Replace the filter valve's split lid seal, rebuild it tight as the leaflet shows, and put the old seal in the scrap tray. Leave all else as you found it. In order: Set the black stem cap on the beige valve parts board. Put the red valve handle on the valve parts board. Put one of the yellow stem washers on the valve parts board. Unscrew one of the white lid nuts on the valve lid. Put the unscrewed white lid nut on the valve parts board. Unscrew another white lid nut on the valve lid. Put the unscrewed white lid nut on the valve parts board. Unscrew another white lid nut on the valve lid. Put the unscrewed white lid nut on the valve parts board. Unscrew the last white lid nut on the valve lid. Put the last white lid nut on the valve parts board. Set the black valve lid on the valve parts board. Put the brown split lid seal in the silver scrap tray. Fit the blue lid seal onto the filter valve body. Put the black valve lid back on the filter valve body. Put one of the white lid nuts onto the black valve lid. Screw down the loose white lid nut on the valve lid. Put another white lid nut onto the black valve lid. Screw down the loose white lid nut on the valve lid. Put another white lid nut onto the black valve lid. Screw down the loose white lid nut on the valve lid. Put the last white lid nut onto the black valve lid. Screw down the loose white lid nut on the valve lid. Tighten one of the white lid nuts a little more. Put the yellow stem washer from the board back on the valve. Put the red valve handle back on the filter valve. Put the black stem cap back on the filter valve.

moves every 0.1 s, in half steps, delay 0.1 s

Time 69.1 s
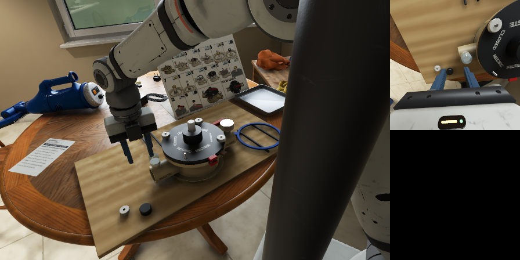C535 R458593362500600499595500532043e529503313

R541470551502536499500
R541472551500536500500
R541474551500536500500
R543476550500536500500
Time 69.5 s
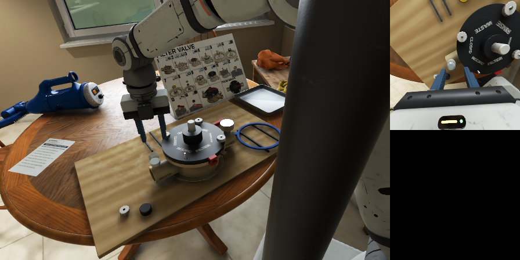C535 R465588372500600500600500508043e534502315

R544480552500536500500
R543484554499536498500
R543488554499536498500
R545490553500536500500
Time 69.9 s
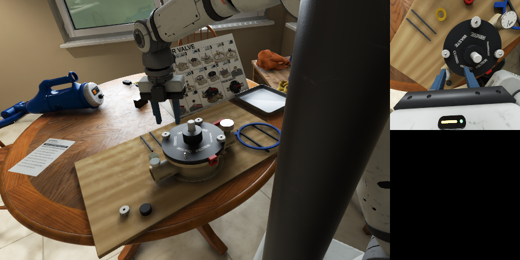C535 R475584383500600499598500481043e537502320

R546494552502536499500
R545500555502536499500
R543510554500534500500
R542518552500534500500
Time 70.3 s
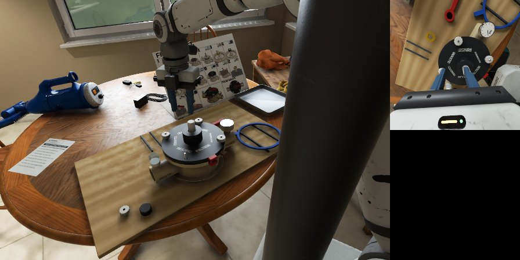C535 R486583397500600500588500452043e540504325

R538532545500536500500
R531544536500536500500
R519550524502532499500
R510548510502526499500
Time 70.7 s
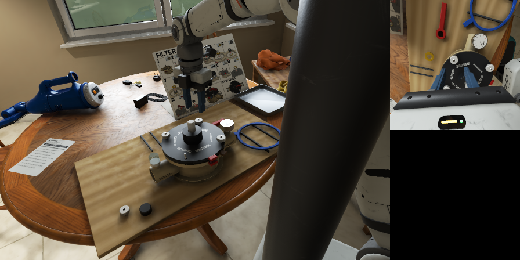C535 R492591404499600499574500433043e540506331

R504528503500516500500
hold
R500500500
hold
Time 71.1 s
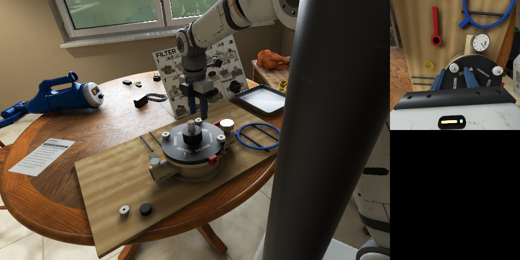C535 R493596405500600500567500426043e540507332

R500500500
R500508500
R498518501
R498522501
